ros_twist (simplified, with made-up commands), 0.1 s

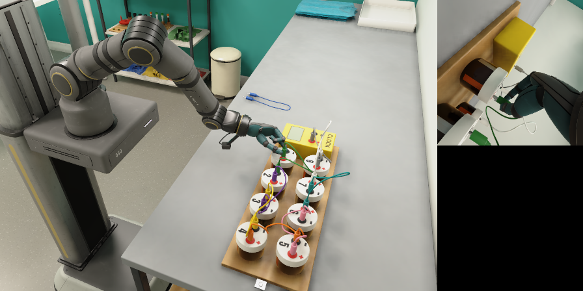R 601 144 102, 83 -48 -30, 50 87 1, 1, tips 12 29 104, 13 49 106, 6 37 53. Base. Camera 723 -615 730, -30 71 -63, 92 38 -1

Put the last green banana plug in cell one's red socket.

twist: {linear: {x: -0.001, y: 0.003, z: -0.007}, angular: {x: 0.00, y: 0.00, z: 0.00}}
gripper: {position: 0.000}
thumb: {thumb_x: 0.005, thumb_y: 0.021, thumb_z: -0.021}
index: {index_x: 0.010, index_y: -0.020, index_z: -0.020}
middle: {middle_x: 0.000, middle_y: 0.000, middle_z: 0.000}
cmd_vel: {linear: {x: 0.000, y: 0.000}, angular: {z: 0.00}}
